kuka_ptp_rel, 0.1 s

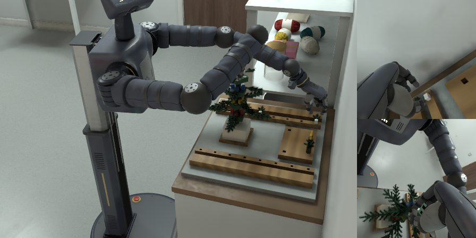R joints 100 25 -77 83 131 -91 -74, 470 -23 348, 10 11 -99, -73 69 0, 2, tips 15 33 124, 16 56 126, 6 45 63, -10 42 56, -22 42 51. L joints 87 15 -111 40 88 -32 25, 797 152 99, 11 -3 -99, -98 17 -11, 16, tips 15 -25 124, 15 -68 126, 6 -44 74, -10 -40 66, -21 -39 60. Torso joints 728. Base. Camera 559 -1404 1100, -19 81 -56, 98 19 -5

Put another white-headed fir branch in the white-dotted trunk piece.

R: PTP_REL {A1 0.91, A2 -1.32, A3 -0.49, A4 0.51, A5 -0.75, A6 2.61, A7 4.32}
R: GRIP(0.4)
L: PTP_REL {A1 -0.72, A2 -0.49, A3 0.35, A4 -1.27, A5 0.47, A6 0.32, A7 -0.95}
L: GRIP(15.2)
